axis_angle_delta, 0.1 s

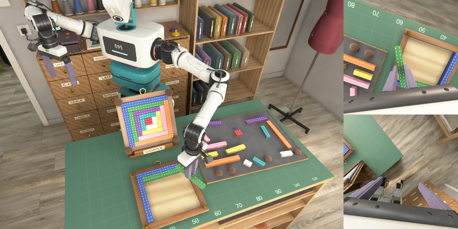R 424 -117 344, 0 0 -100, 0 -100 0, 128. L 436 560 80, -1 0 -100, 96 -27 0, 23. Base. Camera 962 762 939, -64 -36 -68, -49 87 0

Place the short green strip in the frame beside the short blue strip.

right position: 0.0 0.0 0.0; rotation: 0.72 0.65 -0.24 0.1
left position: 4.4 -3.2 -0.1; rotation: 0.03 -0.07 -1.00 7.5; gripper: 0.0
base: 0.0 0.0 0.0
